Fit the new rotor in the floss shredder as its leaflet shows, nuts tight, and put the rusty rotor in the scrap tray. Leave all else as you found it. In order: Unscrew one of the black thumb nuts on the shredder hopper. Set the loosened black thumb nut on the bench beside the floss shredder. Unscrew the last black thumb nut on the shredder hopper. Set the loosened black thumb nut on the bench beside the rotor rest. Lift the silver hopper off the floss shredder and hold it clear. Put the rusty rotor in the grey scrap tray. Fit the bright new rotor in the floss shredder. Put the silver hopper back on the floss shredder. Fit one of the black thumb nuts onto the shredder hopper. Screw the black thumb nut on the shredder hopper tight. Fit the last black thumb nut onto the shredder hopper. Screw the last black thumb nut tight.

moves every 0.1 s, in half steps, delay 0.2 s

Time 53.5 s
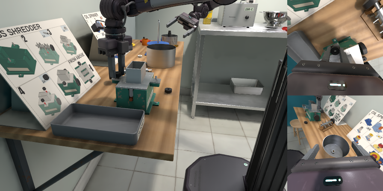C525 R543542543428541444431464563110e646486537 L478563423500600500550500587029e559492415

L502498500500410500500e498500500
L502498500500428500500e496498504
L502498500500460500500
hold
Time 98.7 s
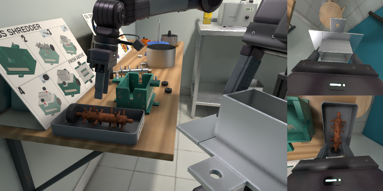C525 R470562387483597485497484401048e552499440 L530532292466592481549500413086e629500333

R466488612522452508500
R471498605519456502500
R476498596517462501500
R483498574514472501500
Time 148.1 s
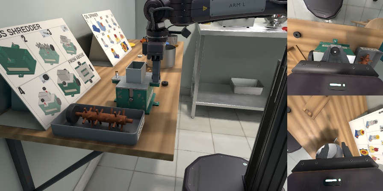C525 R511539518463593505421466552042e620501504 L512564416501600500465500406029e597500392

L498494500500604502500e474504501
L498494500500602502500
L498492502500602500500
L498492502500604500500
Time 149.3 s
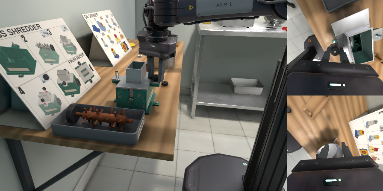C525 R511539517463593505421466552042e620501504 L511564416500600500423500564029e588500390

L502494500500558500500e498502506
L502494502500558500500e498500504
L502496502500558500500e498500504
L502496500500556500500
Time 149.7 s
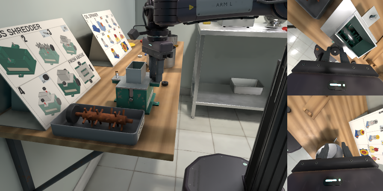C525 R511539518463593505421466552042e620500504 L511563416500600500461500592029e588500390

L502496500500558500500e498502504
L502496500500560500500e502502504
L504498500500556500500
L504498500500536500500e496502502
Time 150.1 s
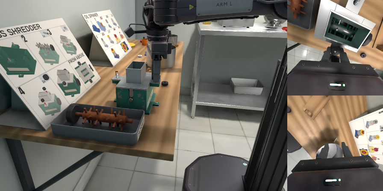C525 R511539518463593505421466552042e620500504 L511563416500600500496500600030e588500390

L502498500500514500500
hold
hold
L502498500500504500516
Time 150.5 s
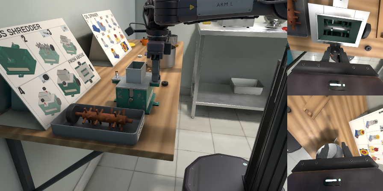C525 R511539518463593505421466552042e620501504 L511563416500600500517500599028e588501391

hold
hold
hold
hold
hold
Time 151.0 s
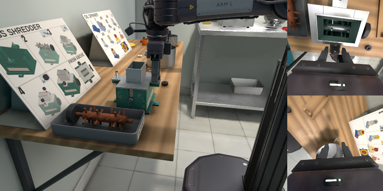C525 R511539518463593505421466552042e620501504 L511563416500600500518500598044e588501391

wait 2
L504482504500490500500
L506466510500476500500
L511472526500452500500
L515488544500432500500
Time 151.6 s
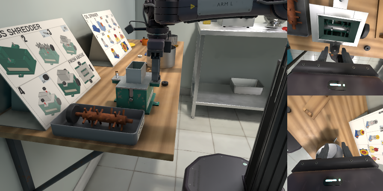C525 R511539517463593505421466552042e620501504 L511559417500600500510500600044e590501397

L517496556500418500500
L520498560500412500500
L520500561500410500500
L522504561500408500500
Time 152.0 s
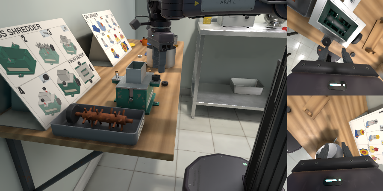C525 R511539518463593505421466552042e620501504 L514558427500600500460500592044e593500397

L522508563500408500500
L520514560500410500500
L517520556500408502500
L515524552500408502500
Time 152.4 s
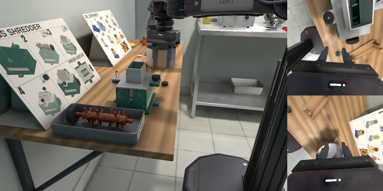C525 R511539518463593505421466552042e620501504 L519559441500600500411501545044e593500393

L515530550502410500500
L515534546502410500500
L515536542500416500500
L511534536500426502500
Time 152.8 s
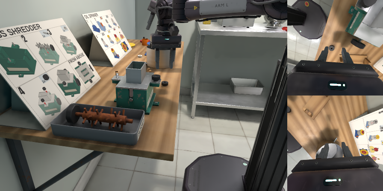C525 R511539518463593505421466552042e620501504 L522567453500600500405500470044e588501392

L509528526500444502500
L506518516502462500500
L504508508502482500500
hold
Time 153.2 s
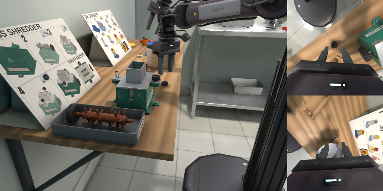C525 R511539518463593505421466552042e620501504 L524573459500600500427500432044e586501396

L502498498500500500500
hold
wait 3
L500516500500500500503
L500534500
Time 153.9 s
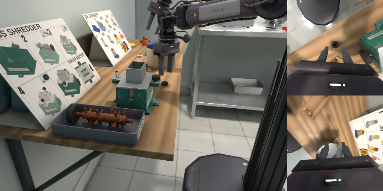C525 R511539518463593505421466552042e620501504 L524573460500600500429500430044e587501397

L500544500
L500546500
L500540498
L500528498
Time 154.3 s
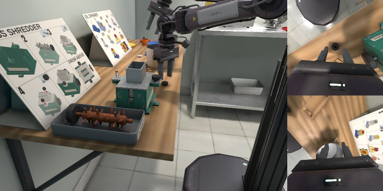C525 R511539518463593505421466552042e620501504 L524581460501600500428500430047e585501399

L502512498
hold
L502498498500500502500
hold
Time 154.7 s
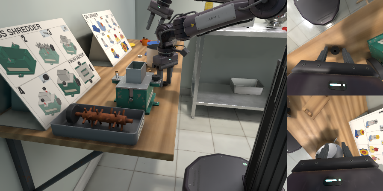C525 R511539518463593505421466552042e620501504 L524586460500600500429500430047e584500400

hold
hold
L502500500500500500470
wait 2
L500498498
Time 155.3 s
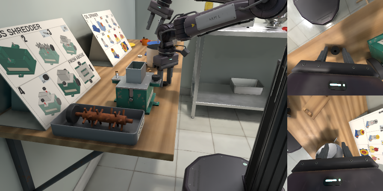C525 R511539518463593505421466552042e620501504 L524586460500600500428500430047e584500400

hold
hold
L502490498500496500500
L500472498502490500500
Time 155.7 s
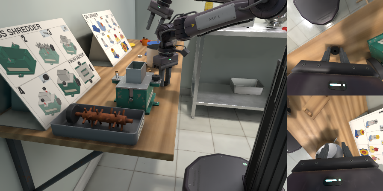C525 R511539518463593505421466552042e620501504 L524586460500600500428500430028e584500400

L496458498502472500500
L490448496500448500500
L482442496500428500500
L476438495500418500500
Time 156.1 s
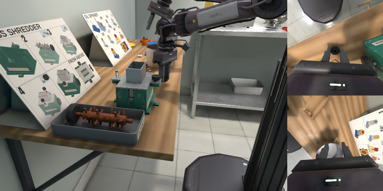C525 R511539518463593505421466552042e620501504 L523580459500600501441500420028e586501399

L474438493500414500500
L472440493500414500500
L468448491500414498500
L460458487500414500500
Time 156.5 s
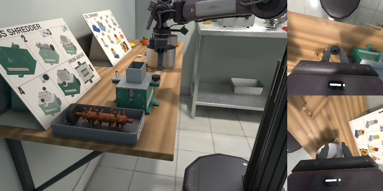C525 R511539518463593505421466552042e620501504 L516565458500600501507501400028e584500401

L454468487500414500500
L448476485498414500500
L442484484498414500500
L439494480500414500500
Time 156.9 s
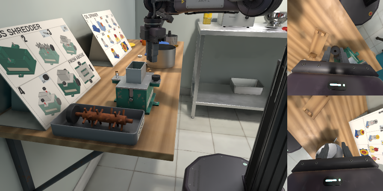C525 R511539518463593505421466552042e620501504 L506558456500600500567500426028e575499405

L441498474500414500500
L447498463500414502500
L455498455500414502500
L463498451500414500500
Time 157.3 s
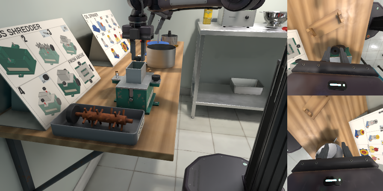C525 R511539518463593505421466552042e620501504 L493557450500600500599500483028e567496412

L467496445500414500500e472488513
L470498439498414500500e478492499
L472500435498414500500e480494495
L474498435500414502500e482494494
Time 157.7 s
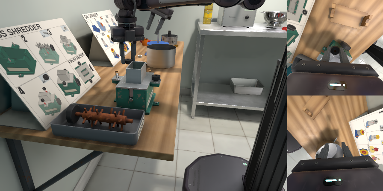C525 R511539518463593505421466552042e620501504 L485557439500600500588500548028e561494414

L478498441500422502500e484496492
L483498450500434500500e482494496
L487502464500450500500
L491506478498470500500
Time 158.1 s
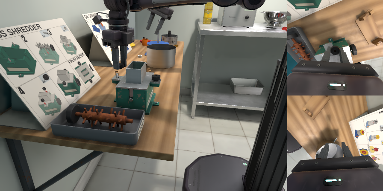C525 R511539518463593505421466552042e620501504 L479557426500600500546500589028e558493412

L500508490498486500500
hold
hold
L502498498
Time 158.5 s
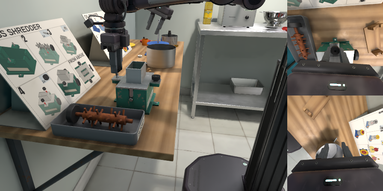C525 R511539518463593505421466552042e620501504 L478559423500600499533501595028e557492414

hold
L502498498502500500500
L506498498
L506502500
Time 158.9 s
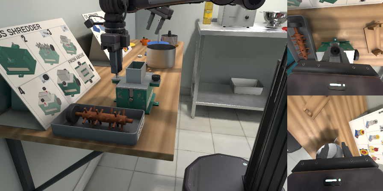C525 R511539518463593505421466552042e620501504 L478559423500600500533500594028e557492414

L504506500
L504508500
L502508500
L502510500
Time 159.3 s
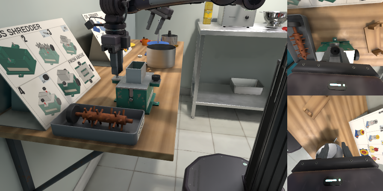C525 R511539518463593505421466552042e620501504 L478560423500600500533500594028e558492415

L502510500
L502510500e504502498
L502508500e506504496
L502496500e494496508
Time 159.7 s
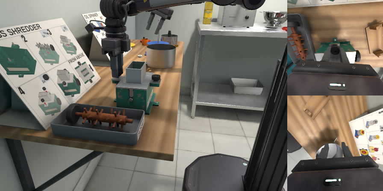C525 R511539518463593505421466552042e620501504 L478562422500600500533500595028e559492415

hold
hold
hold
hold
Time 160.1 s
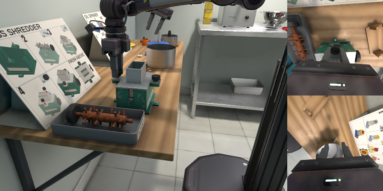C525 R510539518463593505421466552042e620501504 L478562422500600500533500594028e558492416

hold
L502496500500530500500
L502496500502562500500
L502496500502586500500
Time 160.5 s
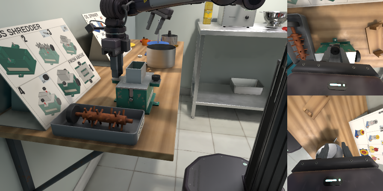C525 R511539518463593505421466552042e620501504 L478562422500600500535500594028e558492416

L502496500500600500500
L502496500500606500500
L502496500500606500500
L502496500500606500500
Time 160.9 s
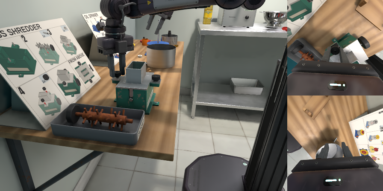C525 R511539517463593505421466552042e620501504 L478562422500600500591500541028e562495409

L502496500500608500500
L502496500500608500500
L502496500500606500500
L502496500500606500500
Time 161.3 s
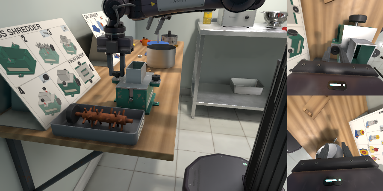C525 R511539518463593505421466552042e620501504 L478562422500600500596500471028e564497405

L502496500500606500500
L502496500500606500500
L502496502500606500500
L502496502498606500500
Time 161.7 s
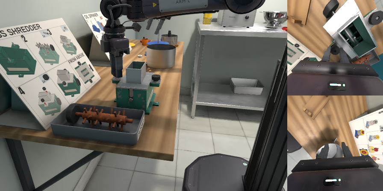C525 R511539518463593505421466552042e620501504 L478562422500600500536500407028e566498401

L502496502498606500500
L502496500500608500500
L502496500500608500500
L504496500498606500500
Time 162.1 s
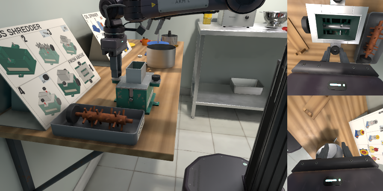C525 R511539517463593505421466552042e620501504 L478562423500600500457500410028e564497399

L504496500498606500500
L504496500500606500500e468488483
L504496500500606500500
L504496500498608502500
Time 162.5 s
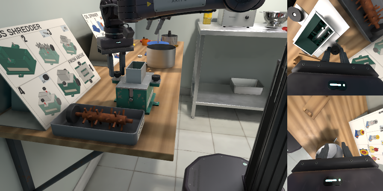C525 R511539518463593505421466552042e620501504 L478562423500600500405500469028e560496396

L504496500500608502500
L504496500500606500500
L504496500500606502500
L504496500500608502500
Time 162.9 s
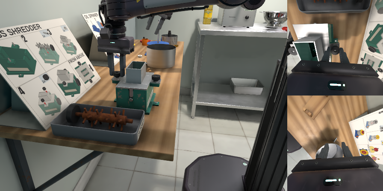C525 R511539518463593505421466552042e620501504 L478562423500600500408500539028e555494392

L504496500500608500500e463476473
L502496498500606500500
L502496498500606502500
L502496498500606502500
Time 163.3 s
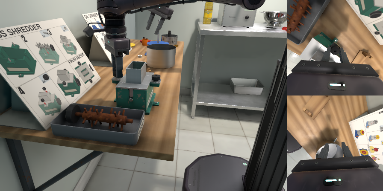C525 R511539517463593505421466552042e620501504 L478563423500600501476499597028e546488384

L502496498500604500500e476478485
L502496498500592500500
L502496500500572500500
L502496500500540500500
